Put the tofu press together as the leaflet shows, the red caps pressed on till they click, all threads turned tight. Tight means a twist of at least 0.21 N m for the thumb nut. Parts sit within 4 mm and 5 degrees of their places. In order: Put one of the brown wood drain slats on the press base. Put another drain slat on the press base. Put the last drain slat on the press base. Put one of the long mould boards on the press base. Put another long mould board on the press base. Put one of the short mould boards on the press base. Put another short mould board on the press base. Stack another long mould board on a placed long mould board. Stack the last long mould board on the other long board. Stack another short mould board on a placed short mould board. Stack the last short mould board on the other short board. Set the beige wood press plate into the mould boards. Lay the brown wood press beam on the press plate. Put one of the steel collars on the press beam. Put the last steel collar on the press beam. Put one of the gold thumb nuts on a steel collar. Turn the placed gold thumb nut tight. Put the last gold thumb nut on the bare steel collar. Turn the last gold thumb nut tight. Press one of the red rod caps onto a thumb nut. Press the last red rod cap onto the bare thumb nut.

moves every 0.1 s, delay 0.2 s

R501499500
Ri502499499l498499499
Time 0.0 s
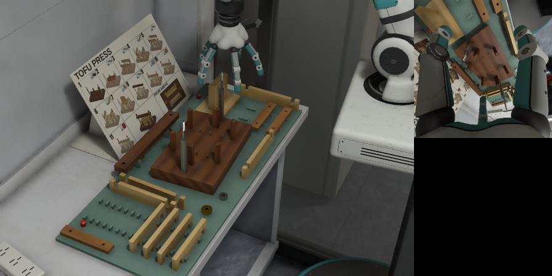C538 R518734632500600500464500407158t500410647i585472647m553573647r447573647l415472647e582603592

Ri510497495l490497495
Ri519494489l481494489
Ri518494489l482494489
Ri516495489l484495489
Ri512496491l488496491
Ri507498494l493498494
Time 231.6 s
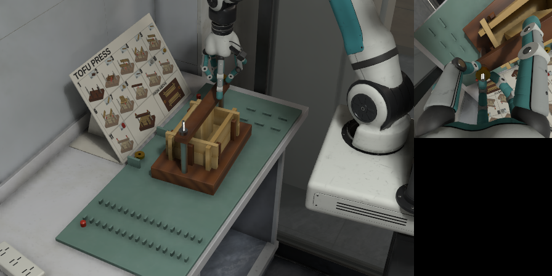C538 R514746644500600500417500555025t500480647i596469642m512517647r487516646l400468640e568624581

R500499499500550500500
R501499500500550501500i496501502m495492495r506493495
R501499500500550501500
R501499500500551500500
R500499500500551500500
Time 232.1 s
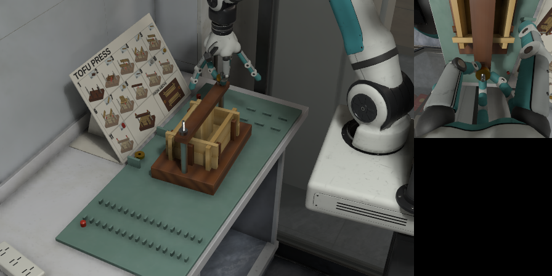C538 R514746644500600500498500600025t500480647i591470644m512517646r488517646l400468640e567624581

R500499500500550500500
R501499500500550500500
R501499500500550500500
R501499500501550500500
R501499500501551500500
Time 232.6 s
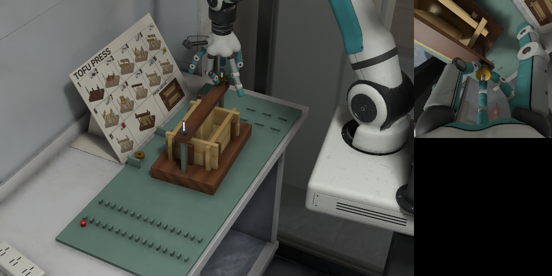C538 R514746644500600500581500559025t500480646i590471645m513516646r488517646l400468640e567624581

R501499499500551500500
R501499500500550500500
R501499500500550500500i499501500m493492495
R501498499500537500500
R501498499500516500500
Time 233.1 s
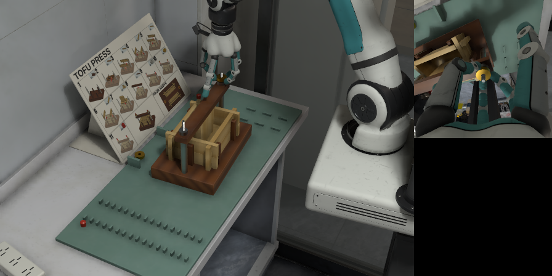C538 R514747644500600500594500467025t500480646i590471645m513517646r488517646l400468640e567624581

hold
hold
hold
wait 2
R502498499
hold
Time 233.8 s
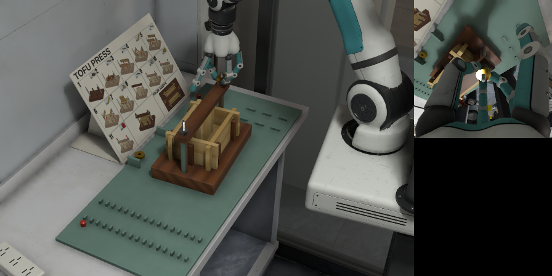C538 R514746644500600500584500446025t500480646i589471645m513517646r488517646l400468640e567624581

hold
Rt500508496m495495497r503495497
R502498499500495500500t500502499m498498499r501499499
R502498499500477500500t500499500m500501500r500501500
R501498499500459500500m501501500r500501500
R501499499500451500500r500501500
R501500500500449500500t500500499m502501500r499501500
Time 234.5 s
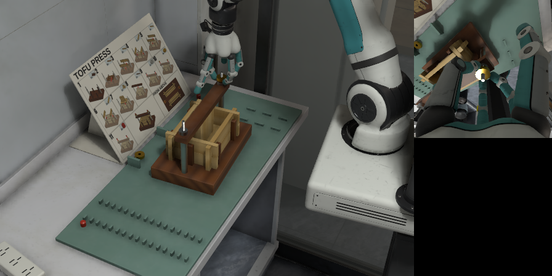C538 R514746644500600500597500477028t500478647i589472645m513518647r487518646l400468640e568623581

R501500500500449500500t500498500m502502500r498502500
R501500500500450500500t500497500
R501500499500450500500t500498500m501501500r499501500
R501499499500449500500t500498500i508497496l496499497
R501499500500449500500t500499500i513495493l492497493
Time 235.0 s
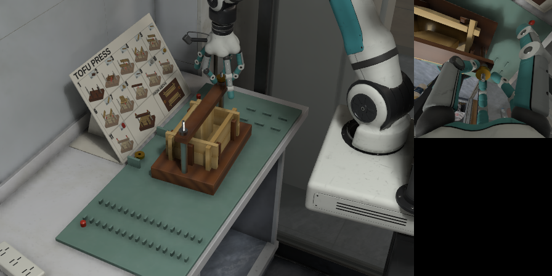C538 R514747643500600500574500567033t500476647i589472645m515520647r486519646l400468640e567624581

R501499500500450500500i513495492r500501501
R501499500500450500500i513496491m500501500l494498495
R500499500500449500500i512496491l494498495
R500499499500449500500
R501499499500450500500i506498495l490497491
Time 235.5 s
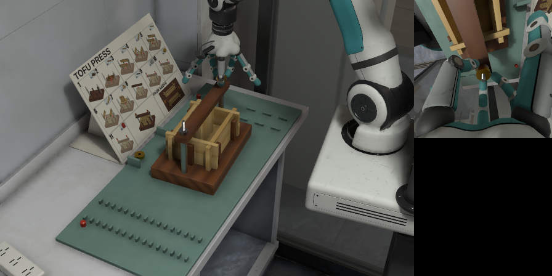C538 R514746644500600500487500599034t500475647i607465634m515520647r486520647l396466637e567624581

R501499500500450500500
R501499500500450500500
R501500500500450500500l496499496
R501500499500449500500l497499497
R501499499500449500500
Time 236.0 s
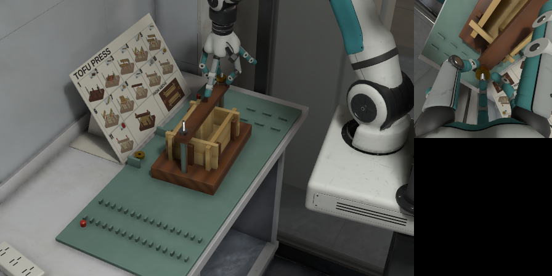C538 R514746644500600500411500546035t500475647i612463630m515521647r486521647l389464631e568624581

R501499499500450500500
R501499500500450500500
R501499500500449500500
R501499500501449500500
R501499499501450500500
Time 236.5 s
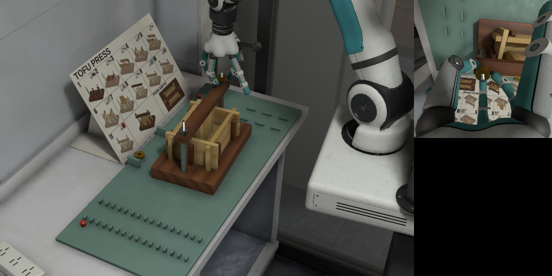C538 R514746644500600499412500452035t500475647i612463630m515521647r486521647l389464631e568624581

R501499499500450500500
R501499500500450500500
R501499500500450500500
R501499499500449500500
R501499499500449500500
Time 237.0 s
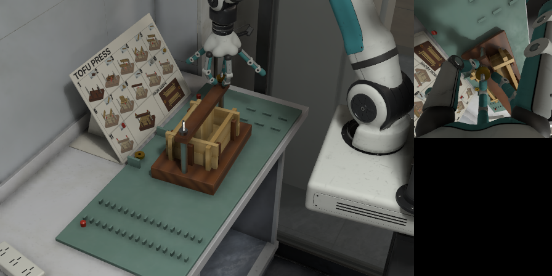C538 R514746644500600500489500401035t500475647i612463630m515521647r486521647l389464631e567624581

R501499500500463500500
R500499500500484500500
hold
hold
hold
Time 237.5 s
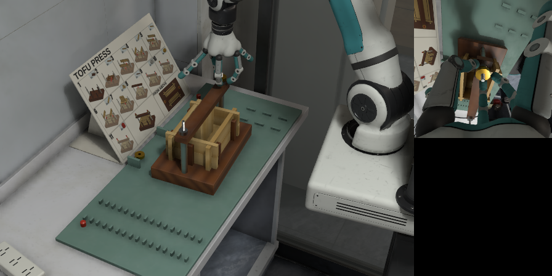C538 R514746644500600500541499409035t500475647i612463630m515521647r486521647l389464631e567624581

hold
hold
R501500500
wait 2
Rt500501500r500499500l498499498
Rt500504500m498497500r502496500
R501499500500501500500t500506500m497496500r503495500
Rt500506500m497496500r504495500
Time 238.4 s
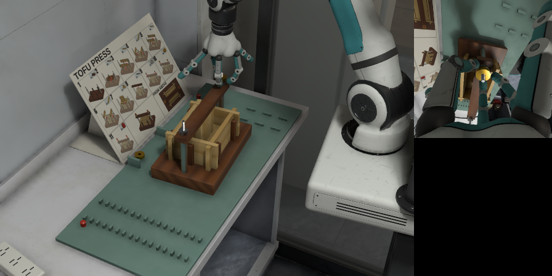C538 R514747644500600500541500409033t500476647i612463630m515520647r486520647l388464630e567624581

R501499499500502500500t500506500m497496500r504495500
R501500499500504500500t500507497m497495498r504494497
R501500499500510500500t500519488i498501502m490486490r511485489l502501502
R501500499500527500500t500529478i495502504m484479483r516477481l505502505
R501500500500543500500t500532476i492503507m482477481r517475479l508503507
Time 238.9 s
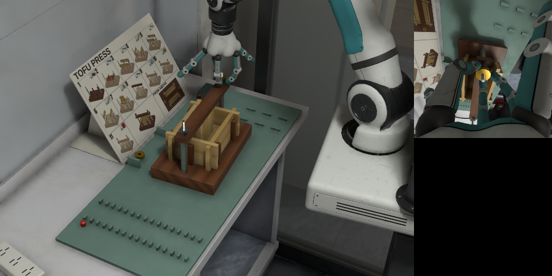C538 R514747644500600500533499405024t500480647i612464630m513516647r489516647l388464630e567624581

R501499500500551500500t500531477i492502506m482479482l508502506
R502498499501552500500i495501504r515475481l507502505
R501498499501552500500i497501502l506502505
R501499499500552500500l506502504
R501499499500553500500l506502504
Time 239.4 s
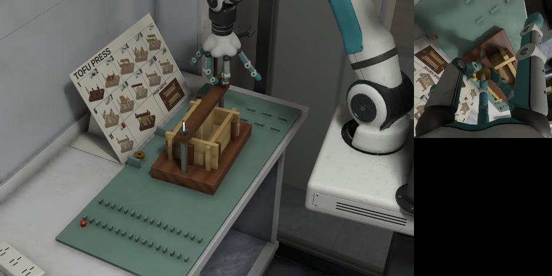C538 R514747644500600500445500417023t500481646i600467640m512516646r490516646l398467638e567624581

R501498499500553500500i498501501l504501502
R501498499500552500500i497501502r515475481l504501502
R501499499500552500500i496501502l504501502
R501499499500552500500i496501502l504501502
R501498499500552500500r514474480l504501502
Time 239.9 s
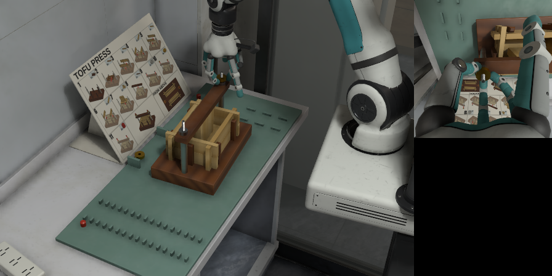C538 R514747644500600500400500502023t500481646i597469641m512516646r490516647l405469643e567624581

R501498499500553500500i496501502m483478482
R501499499500553500500l503501501
R501499500500552500500
R501498500500550500500i497501501l502501501
R501498499500540500500
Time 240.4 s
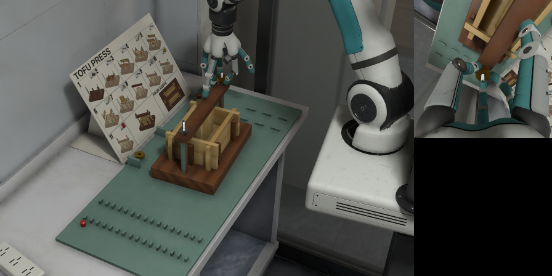C538 R514747644500600500448500585023t500481646i592470644m512516646r489516647l410471645e567624581

R500499499500528501500
R501498500500523501500
R501498500500522500500
R500499500500521500500
R500498500500521500500
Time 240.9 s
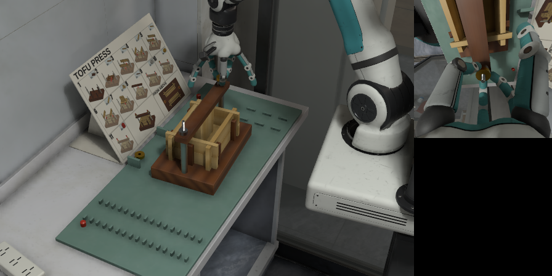C538 R514747644500600500503500600022t500481646i590471645m512516646r489516646l411471645e567624581

R501498500500522500500
R501498500500522500500
R501498500500522500500
R501498500500522500500
R500498500501522500500
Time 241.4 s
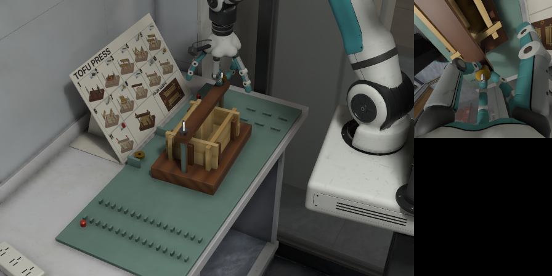C538 R514747644500600500543500590022t500481646i590471645m513515646r490516646l411471645e567624581

R500498500501522500500i499500500m482479482r512473480
R501498500500522501500
R501498500500521501500
R500498500500516500500
R500498500500511500500t501530478m480481482
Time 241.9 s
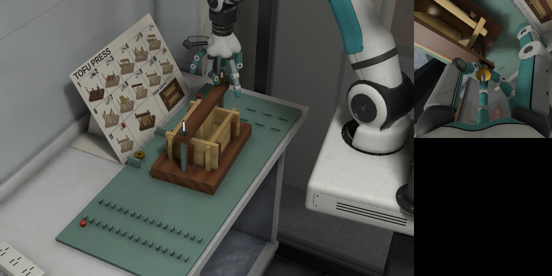C538 R514747644500600500576500565022t500481646i589471645m514515646r491516646l411471645e567624581

R500498500500508500500
R500498500500507500500t501530478m479481482r510472481
R500498500500508500500
R501498500500508501500
R501498500501508501500t501530478r509471480
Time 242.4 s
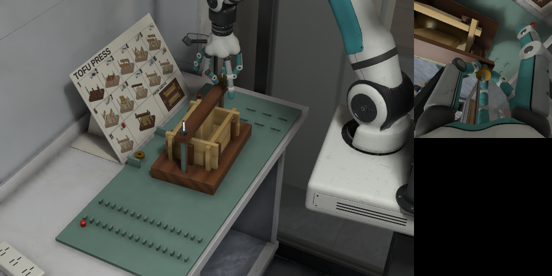C538 R514747643501600500586500552023t500481646i589471645m514515646r491517646l411471645e567624581

R501498500501508500500
R500498500500508500500
R501499500500497500500
Rt501530478m478482482r508470480
Rt501530478
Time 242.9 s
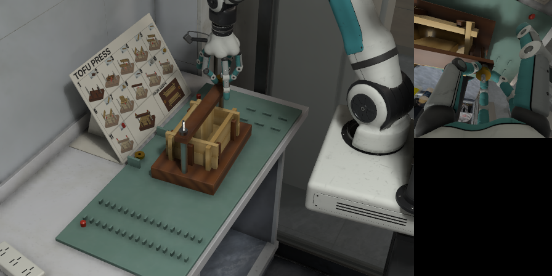C538 R514747643500600500589500546022t500481646i589471645m514515646r491517646l411471645e567624581

Rt501530478
Rt502530478
Rt501516491m489490493r507485492
Rt500501500m500499500r500499500
Rt500499500m501500500r499500500
Rm500501500r499500500
R501500499500501500500t500500499r499500499
Rt500500499i502500499m500501499r498500499l498500499
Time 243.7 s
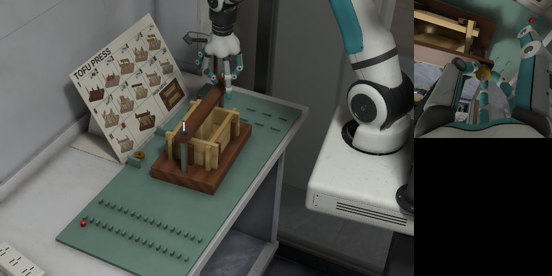C538 R514747644500600500588500547026t500479647i589471645m515516647r490518647l411471645e567624581

R501493499t500496499i504499498m502505499r495504499l496499498
R501482500t500493500i514496493m503507500r493506500l487496492
R498469498500497501500i514495492r495504500l485495491
R492458495500491500500t500497501i516495489m501503501r498502501l485495490
R484462490500482500500i512496491l488496491
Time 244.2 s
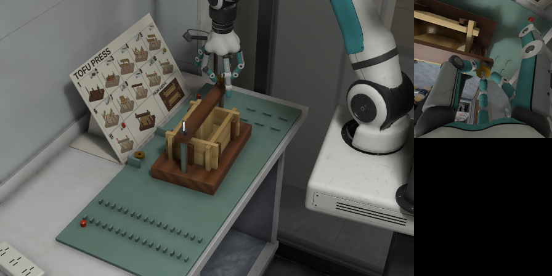C538 R514742643500600500588500547037t500474646i597468641m516521646r485522646l404469641e570621578

R475479486500474500500i509497493l492497493
R470497483499469500500l494498495
R469509482499467500500i502500498
R470514482500467500500
R471515482500468500500i501500499
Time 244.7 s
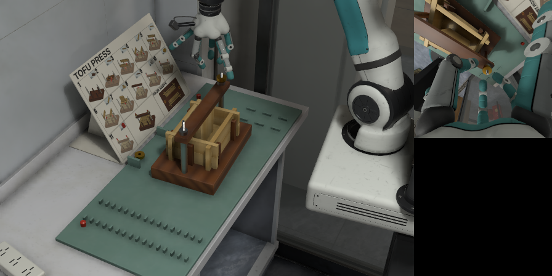C538 R502731637500600500559500580040t500472647i612463630m517523647r484523647l388464630e566621575

R471515483500468500500i503499497
R470516483500467500500
R470516482500467501500i503499497
R470516482499468501500i502499498
R470515482499468501500
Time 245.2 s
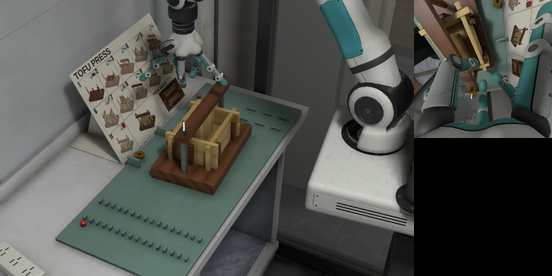C538 R484740627501600500500500600040t500472647i612464630m517523647r484523647l387463629e555627575

R470515483500468501500
R470516483500468500500i500500499
R470519483500467500500
R472526483500468501500
R474536485500471501500i503499497
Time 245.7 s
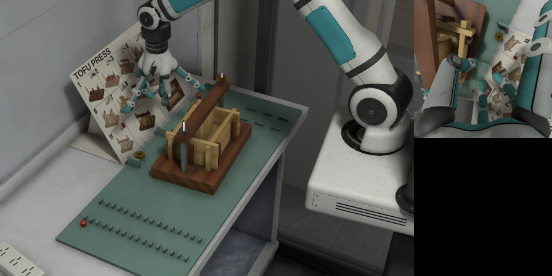C538 R467749618501600500442501581040t500472647i612464630m517523647r484523647l387463629e542637575

R479544488500477501500i504499496
R487549492500485501500i504499496
R494546496500492501500
R498540498i504499496
R500530500i504499496
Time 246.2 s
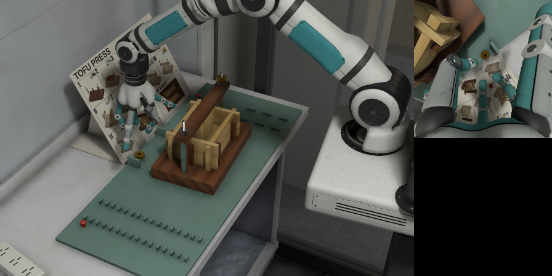C538 R455772611501600500413501549040t500472647i610464632m517523647r484523647l387463629e530652576

R502521500
R501512500
R501505500
hold
hold
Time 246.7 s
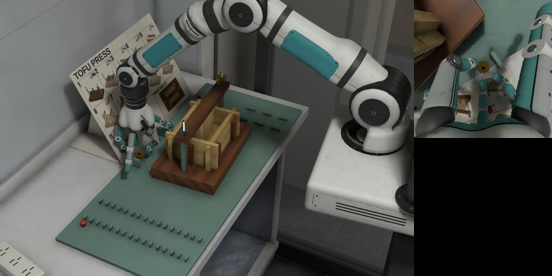C538 R455785611501600500412501548040t500472647i611464631m517523647r484523647l387463629e527659577

hold
hold
R501505501500499500500
R502512501
R502514501
R501511500
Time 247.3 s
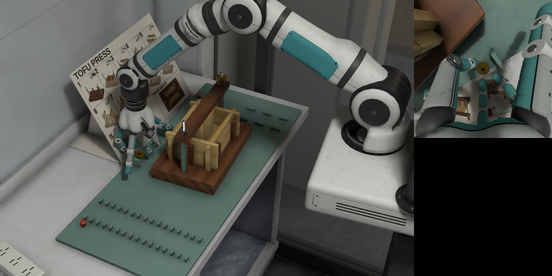C538 R455788611501600500412501548040t500472647i611464631m517523647r484523647l387463629e526660578

R501506500
hold
hold
hold
Rt500504500i502499498m498497500r502496500
Rt500506500m497496500r503495500
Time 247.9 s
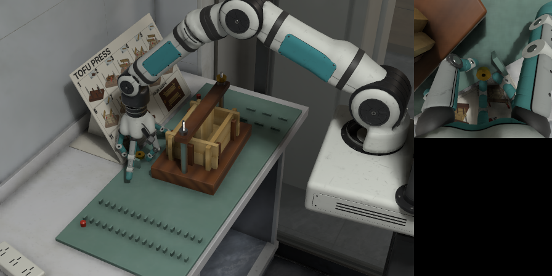C538 R455791611501600500412501548040t500472647i611464631m517523647r484523647l387463629e525662578

Rm497496500
Rt500506500m497496500r504495500
Rt500506500m497496500r501499500
Rt500506500m497496500
Rt500503498m498498499r503497498
